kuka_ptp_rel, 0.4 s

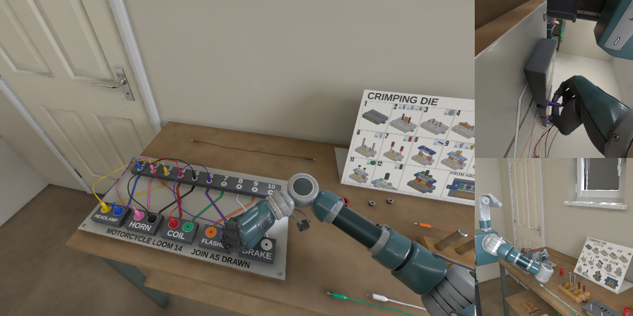R joints 51 33 -69 102 125 -68 -143, 360 112 896, 3 87 -50, -99 9 11, 0, tips 13 38 106, 19 56 110, 6 45 63, -10 43 56, -22 42 51. Torso joints 665. Base. Camera 133 18 1391, 70 18 -69, 24 -97 0

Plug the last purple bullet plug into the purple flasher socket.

PTP_REL {A1 0.01, A2 -0.07, A3 -0.03, A4 -0.06, A5 -0.03, A6 0.01, A7 0.03}
GRIP(5.5)
SET_thumb({thumb_x 1.6, thumb_y -8.2, thumb_z 1.0})
SET_index({index_x -1.1, index_y 7.9, index_z -0.3})
SET_middle({middle_x 0.0, middle_y -0.5, middle_z 2.0})
SET_ring({ring_x 0.0, ring_y -0.1, ring_z 1.6})
SET_little({little_x 0.4, little_y -0.5, little_z 1.5})
